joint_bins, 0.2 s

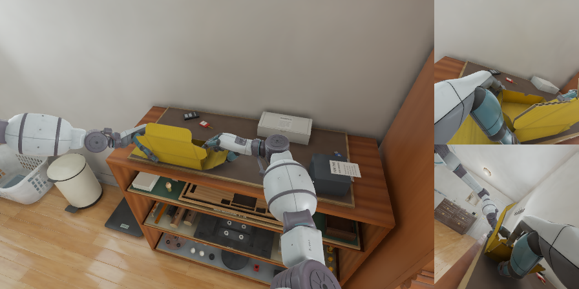R joints 84 40 -50 71 142 -71 -85, 805 -139 53, 0 72 -69, -2 69 72, 27, tips 21 26 154, 22 93 155, 8 55 93. L joints 125 49 -121 100 116 7 41, 815 75 41, 4 -86 -51, -100 -1 -6, 109, tips 19 13 151, 29 -121 156, 7 -112 155. Torso joints 388. Base. Camera 193 -401 715, 69 26 -68, 31 -95 -5

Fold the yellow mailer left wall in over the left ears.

128 128 128 128 128 128 128 48 128 128 128 128 126 128 128 128 128 128 128 128 128 128 128 128 202 128 128 128 128 128 128 128 128 128 128 128 128 128
